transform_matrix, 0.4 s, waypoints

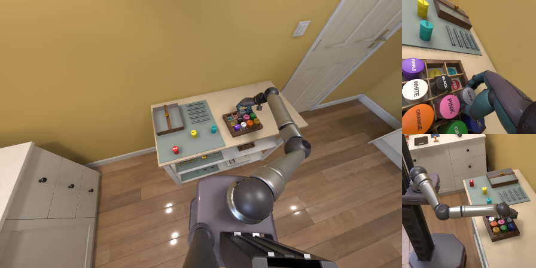R 662 -118 57, -1 -1 -100, 44 90 -1, 33, tips 16 22 124, 24 71 125, 7 70 125, -10 43 56, -22 42 51. Base. Camera 11 155 812, 51 2 -86, 4 -100 0
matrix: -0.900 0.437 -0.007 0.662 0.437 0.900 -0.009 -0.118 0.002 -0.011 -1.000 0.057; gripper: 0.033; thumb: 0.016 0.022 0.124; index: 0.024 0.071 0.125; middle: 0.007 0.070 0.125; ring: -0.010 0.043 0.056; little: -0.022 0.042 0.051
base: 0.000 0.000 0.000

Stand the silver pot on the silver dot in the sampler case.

matrix: -0.895 0.447 -0.007 0.662 0.447 0.894 -0.009 -0.118 0.002 -0.011 -1.000 0.057; gripper: 0.036; thumb: 0.016 0.020 0.124; index: 0.024 0.073 0.125; middle: 0.007 0.073 0.125; ring: -0.011 0.043 0.056
